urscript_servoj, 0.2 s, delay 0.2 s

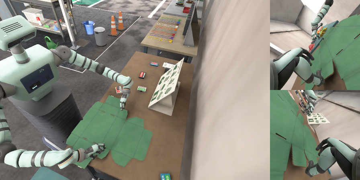R joints 57 40 -41 70 104 -44 -44, 657 -124 856, 37 22 -90, 37 86 36, 25, tips 14 13 90, 13 65 92, 5 37 62. L joints 45 40 -17 70 120 -76 -50, 604 206 858, 22 -36 -91, -27 87 -41, 25, tips 14 -14 91, 13 -66 92, 5 -36 62. Torso joints 219. Base. Camera 942 -302 1695, -31 62 -72, 88 48 4
servoj([0.9904, 0.7007, -0.7178, 1.2218, 1.8131, -0.7761, -0.7700]) # right
rq_move(175) # right
set_thumb([0.014, 0.013, 0.090]) # right
set_index([0.013, 0.065, 0.092]) # right
set_middle([0.005, 0.037, 0.062]) # right
servoj([0.7802, 0.7007, -0.2921, 1.2161, 2.0979, -1.3253, -0.8717]) # left
rq_move(177) # left
set_thumb([0.014, -0.014, 0.091]) # left
set_index([0.013, -0.066, 0.092]) # left
set_middle([0.005, -0.036, 0.062]) # left
set_torso([0.219])
set_base([0.000, 0.000, 0.0000])

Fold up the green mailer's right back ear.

servoj([0.9976, 0.6995, -0.7666, 1.1683, 1.8132, -0.7761, -0.7975]) # right
rq_move(177) # right
set_index([0.013, 0.066, 0.092]) # right
servoj([0.7973, 0.7543, -0.4556, 1.5403, 1.7223, -1.1533, -0.4534]) # left
rq_move(176) # left
set_thumb([0.013, -0.014, 0.091]) # left
set_base([0.000, 0.000, -0.0002])
